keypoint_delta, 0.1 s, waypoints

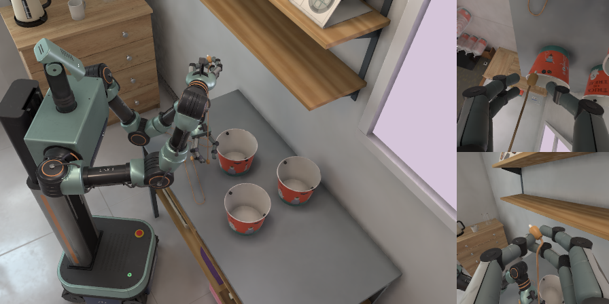R -31 885 1085, 15 17 97, 99 0 -15, 0, tips 0 -4 143, 12 18 148, -12 -2 142. L -28 1355 1080, 28 64 -72, 80 25 54, 39, tips 0 28 145, 12 -27 146, -12 -27 146. Base. Camera 1576, 3 77 63, 100 -4 0

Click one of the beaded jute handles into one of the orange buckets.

R500500501500500500500500500t500527481i500469485m500486491 L496500508505498500498495496t500500500i500500500m500501500 B501500500
